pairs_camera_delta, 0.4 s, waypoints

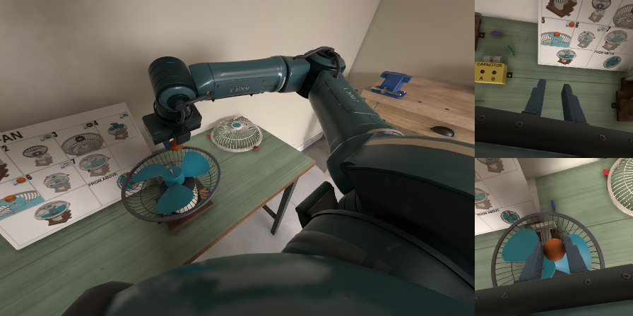R -171 -44 442, -33 34 88, 78 -43 46, 33. L -514 113 229, -28 28 92, 86 -35 37, 27. Base. Head -38 43. Camera 506, 0 -73 -69

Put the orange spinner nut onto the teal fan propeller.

R: position x=+18 y=+45 z=-49 rotation rx=+2.1 ry=-11.9 rz=-8.8 grip=-14 | L: position x=+0 y=+0 z=+0 | base forward=+0 left=+0 turn_left=+0.0 | head pan=+0.2 tilt=-0.1
